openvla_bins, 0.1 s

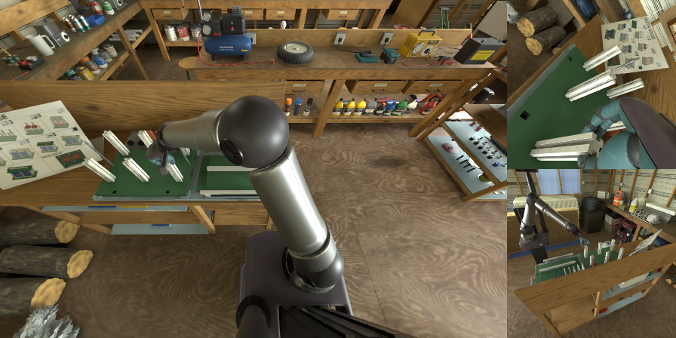R -350 -27 688, 0 31 95, -100 -4 1, 21, tips 14 29 124, 24 64 125, 7 65 125, -10 43 56, -21 39 56. Base. Head 0 56. Camera 724, 0 -56 -83

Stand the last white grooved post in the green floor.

128 128 128 128 128 128 66 128 126 128 128 130 128 128 130 128 128 128 128 128 128 128 128 128 128 128 128
